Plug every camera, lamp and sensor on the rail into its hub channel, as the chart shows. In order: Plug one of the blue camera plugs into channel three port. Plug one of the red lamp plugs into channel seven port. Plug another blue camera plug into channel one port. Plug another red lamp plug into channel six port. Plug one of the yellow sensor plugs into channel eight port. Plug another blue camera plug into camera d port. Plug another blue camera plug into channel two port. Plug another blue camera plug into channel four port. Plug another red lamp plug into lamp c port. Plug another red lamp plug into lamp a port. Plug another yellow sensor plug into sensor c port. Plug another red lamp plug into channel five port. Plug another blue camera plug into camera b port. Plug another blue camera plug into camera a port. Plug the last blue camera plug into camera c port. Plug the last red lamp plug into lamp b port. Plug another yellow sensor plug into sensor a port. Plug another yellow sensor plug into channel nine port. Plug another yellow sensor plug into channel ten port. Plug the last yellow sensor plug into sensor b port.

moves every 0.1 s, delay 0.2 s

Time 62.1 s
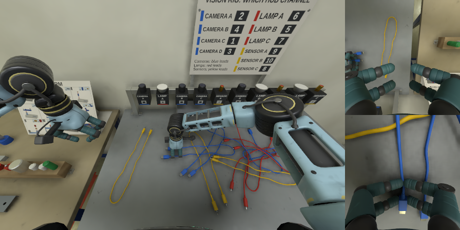C547 R505647320500600500506500400000t519495608i519507608m481514608r481488608e571558300 L429586302500600500400500501025t519521609i519479609m481479609r481521609e376553252 E500547

R501493499
R501486499
R501481499
R501480499
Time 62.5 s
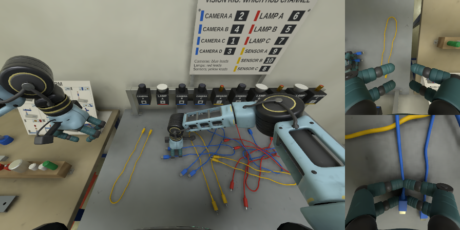C547 R505646320500600500506500400000t519495607i519507607m481513608r481488608e571557299 L429586301500600500400500501025t519521609i519479609m481479609r481521609e376553252 E500547

R501482499
R501488499
hold
hold
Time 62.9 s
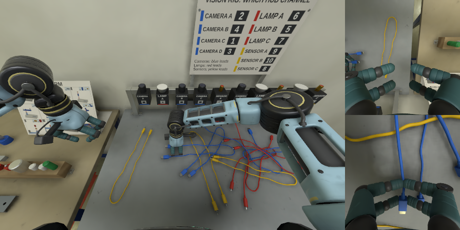C547 R505640320500600500506501400000t519495607i519507607m481513608r481488608e573554299 L429586301500600500400500501025t519521609i519479609m481479609r481521609e376553252 E500547

hold
hold
R489499497500502500500
R475498495500504500500
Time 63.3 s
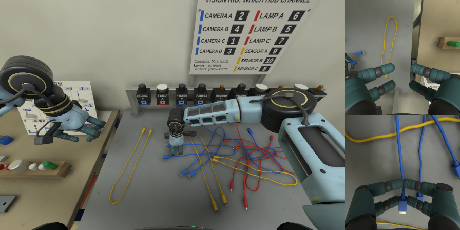C547 R505639320500600500506500400000t519495607i519507607m481513608r481488608e573554299 L429586301500600500400500501025t519521609i519479609m481479609r481521609e376553252 E500547

R456496492500507500500e460503504
R446494492500512500500e450501503
R459490499500523500500e462500501
R483487509501534500500
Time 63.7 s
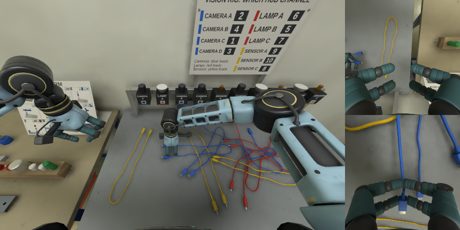C547 R494638318500600500500500400000t519495607i519507607m481513608r481488608e560555301 L429586301500600500400500501025t519521609i519479609m481479609r481521609e375553252 E500547

R507486518501541501500
R522486523501543501500 L503499499
R531490525501543501500
R536495524501543501500
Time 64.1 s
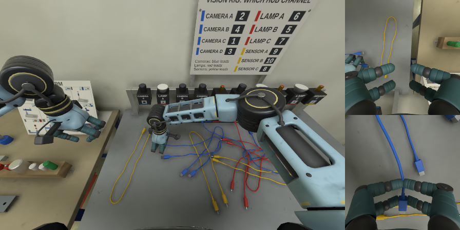C547 R489634322500600500459500409000t519495607i519507607m481513608r481488608e559553301 L429586301500600500400500501025t519521609i519479609m481479609r481521609e376553252 E500547

R542501523501543501500
R546505523501543501500
R549507523502543500500
R548508523502542500500
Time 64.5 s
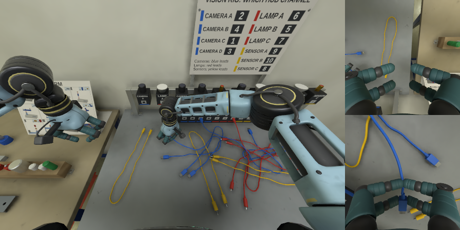C547 R502633331499600501418500443000t519495607i519507607m481513608r481488608e569552300 L429586301500600500400500501025t519521609i519479609m481479609r481521609e376553251 E500547

R540509526502535500500
R530509528501526500500
R517508525501515500500
R508505518
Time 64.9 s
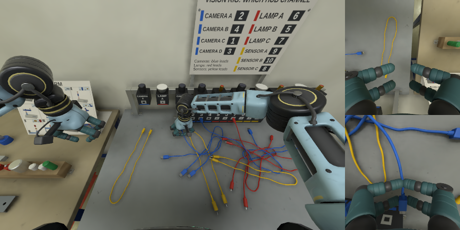C547 R517636340500600503401500487000t519495607i519506607m481513608r481488608e576553298 L429586301500600500400500501025t519521609i519479609m481479609r481521609e375553251 E500547

R502502510
R501501504
hold
hold
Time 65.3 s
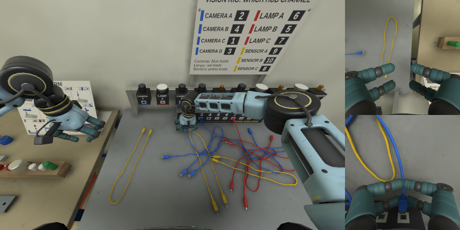C547 R520638347500600503400500497000t519495607i519506607m481513608r481488608e575555299 L429586301500600500400500501025t519521609i519479609m481479609r481521609e376553251 E500547

hold
R499500505
R498500510
R498500511
R500499510
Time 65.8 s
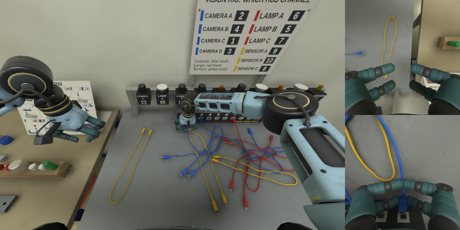C547 R520638348500600503400500496000t519495607i519506607m481513608r481488608e573556299 L429586301500600500400500501025t519521609i519479609m481479609r481521609e375553251 E500547

R500499508
R501499507
hold
R501499503
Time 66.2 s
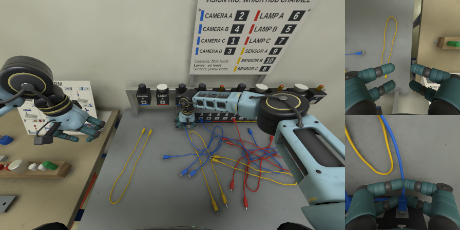C547 R519638352500600503400500496000t519495607i519506607m481513608r481488608e571557300 L429586301500600500400500501025t519521609i519479609m481479609r481521609e376553251 E500547

hold
hold
R501500500
hold
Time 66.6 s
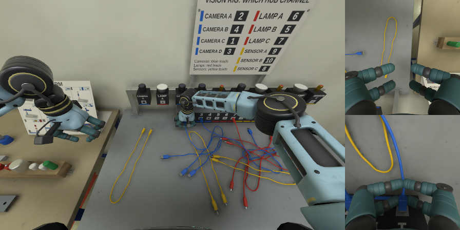C547 R519638353500600504400500496000t519495607i519506607m481513608r481488608e570557300 L429586302500600500400500501025t519521609i519479609m481479609r481521609e376553252 E500547

R501499502
R501500504
R501500508
R501499511
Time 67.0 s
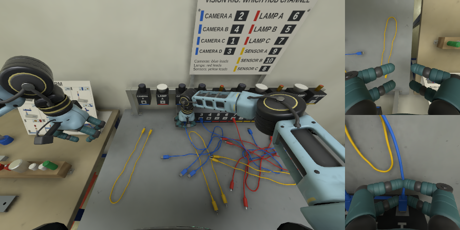C547 R519638354500600504400500496000t519495607i519506607m481513608r481488608e570557300 L429586302500600500400500501025t519521609i519479609m481479609r481521609e376553252 E500547

R501499511
hold
hold
hold
